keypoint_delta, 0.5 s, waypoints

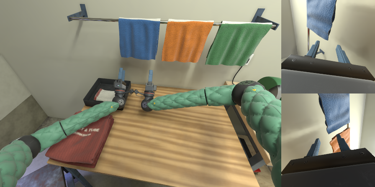R 68 455 713, 10 -71 70, -10 -71 -70, 54. L -121 456 741, 10 -71 70, 10 71 70, 55. Base. Head 0 41. Camera 1533, 0 66 75, 100 0 0

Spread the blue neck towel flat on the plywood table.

R512431575500499500499499500 L509428577 B500500500 E501500
